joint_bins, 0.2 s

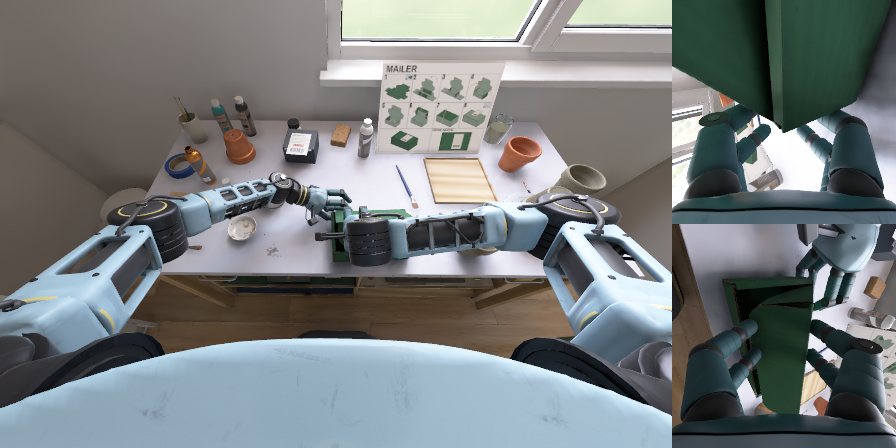R joints 64 31 -94 129 29 -94 94, 392 -42 895, 54 3 -84, 84 5 54, 51, tips 19 -35 131, 19 32 129, -19 32 129, -19 -35 131. L joints 59 23 -93 57 -34 40 82, 526 -21 796, 5 -85 -52, -2 52 -85, 29, tips 19 23 131, 19 -23 131, -19 -23 131, -19 23 131. Torso joints 712. Base. Head 1 60. Camera 117 1 1396, 51 1 -86, 1 -100 0

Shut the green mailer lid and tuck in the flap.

124 127 118 131 106 126 137 81 128 128 128 128 128 128 128 128 128 128 128 128 128 128 128 128 128 128 128 67 128 128 128 128 128 128 128 128 128 128 128 128 128 128 128 128 128 128
